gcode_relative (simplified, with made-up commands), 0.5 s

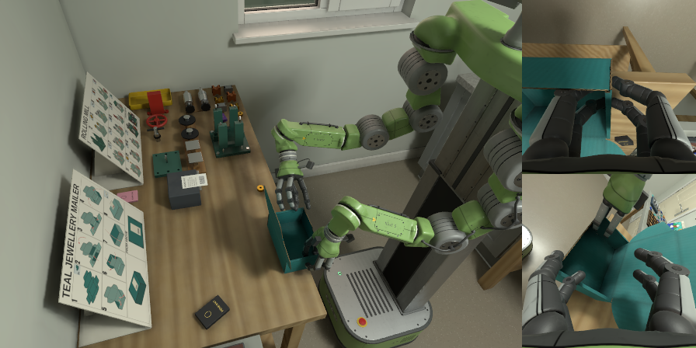R 495 -64 987, 10 84 -54, 67 34 66, 102, tips 18 -73 147, 18 44 147, -18 46 147, -18 -47 147. L 479 95 894, 27 -3 -96, 1 100 -3, 0, tips 18 8 143, 18 -8 143, -18 -7 144, -18 9 143. Base. Camera 822 594 1893, -21 -66 -72, -96 26 4

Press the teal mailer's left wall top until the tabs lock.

T1 G91 G1 X10.7 Y34.1 Z-2.9 A-4.0 B-12.3 C8.9 S93.3
T1 M100 (index) 0.0 -7.0 0.0
T1 M100 (middle) 0.0 -7.4 0.0
T1 M100 (ring) 0.0 7.1 0.0
T2 G91 G1 X0.0 Y0.0 Z0.0 A0.0 B0.0 C0.0 S0.0
